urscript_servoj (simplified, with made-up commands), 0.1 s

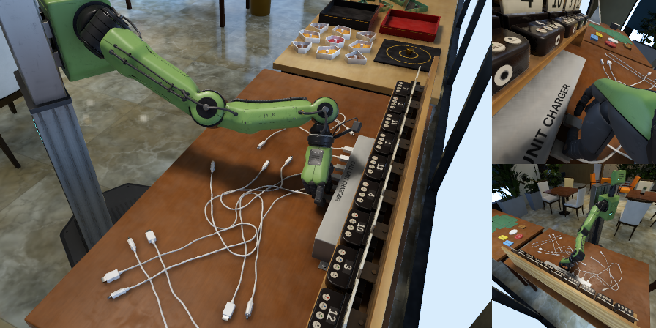R joints 40 54 45 -100 114, 382 -730 825, 14 -21 -97, -87 -49 -1, 13, tips 17 28 106, 19 66 108, 7 45 63, -10 44 55. Torso joints 588. Base. Camera -168 -1194 1536, 42 63 -65, 84 -55 1
servoj([0.6899, 0.9455, 0.7854, -1.7419, 1.9909])
rq_move(220)
set_thumb([0.017, 0.028, 0.106])
set_index([0.019, 0.066, 0.108])
set_middle([0.007, 0.045, 0.063])
set_ring([-0.010, 0.044, 0.055])
set_torso([0.588])
set_base([0.000, 0.000, 0.0000])

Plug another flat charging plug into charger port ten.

servoj([0.6570, 0.9440, 0.8264, -1.7810, 2.0054])
rq_move(215)
set_thumb([0.017, 0.025, 0.107])
